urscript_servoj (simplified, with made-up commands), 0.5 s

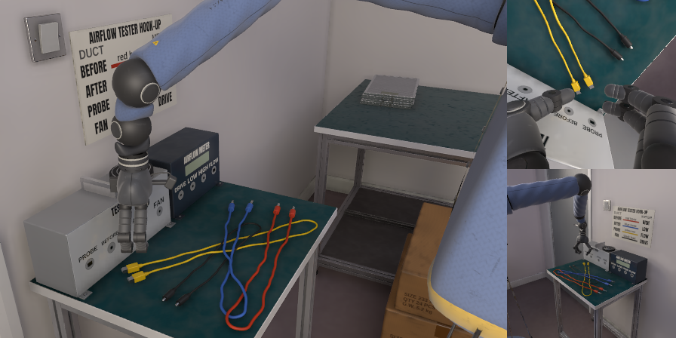R joints 103 -4 -125 83 -53 16 44, 766 199 108, 1 4 -100, -71 70 3, 46, tips 0 -39 165, 15 29 160, -15 29 160. Torso joints 762. Camera 16 696 685, 59 -69 -42, -76 -65 1
servoj([1.7913, -0.0694, -2.1747, 1.4557, -0.9314, 0.2753, 0.7605])
rq_move(178)
set_thumb([0.000, -0.039, 0.165])
set_index([0.015, 0.029, 0.160])
set_middle([-0.015, 0.029, 0.160])
set_torso([0.762])

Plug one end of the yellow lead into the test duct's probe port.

servoj([1.7431, -0.0881, -2.2004, 1.3968, -0.9051, 0.2587, 0.7179])
rq_move(198)
set_thumb([0.000, -0.032, 0.160])
set_index([0.015, 0.025, 0.159])
set_middle([-0.015, 0.025, 0.159])
